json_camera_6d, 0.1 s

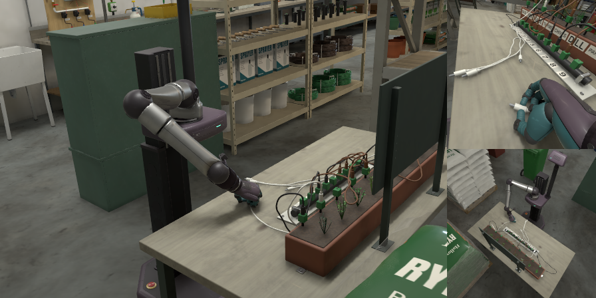R 94 199 1742, 0 68 74, 99 -8 7, 0, tips 18 36 105, 19 58 107, 6 43 70, -10 40 62, -21 39 56. Base. Camera 845, -6 -92 -38
{"arm": {"position": [0.094, 0.199, 1.742], "rotation": [-0.107, -0.732, 0.673, 0.994, -0.082, 0.069], "gripper": 0.000, "thumb": [0.018, 0.036, 0.105], "index": [0.019, 0.058, 0.107], "middle": [0.006, 0.043, 0.070], "ring": [-0.010, 0.040, 0.062], "little": [-0.021, 0.039, 0.056]}, "base": [0.000, 0.000, 0.000]}

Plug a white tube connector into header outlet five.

{"arm": {"position": [0.094, 0.199, 1.742], "rotation": [-0.107, -0.732, 0.673, 0.994, -0.082, 0.069], "gripper": 0.000, "thumb": [0.020, 0.053, 0.096], "index": [0.022, 0.041, 0.097], "middle": [0.006, 0.043, 0.067], "ring": [-0.010, 0.040, 0.059], "little": [-0.020, 0.039, 0.054]}, "base": [0.000, 0.000, 0.000]}
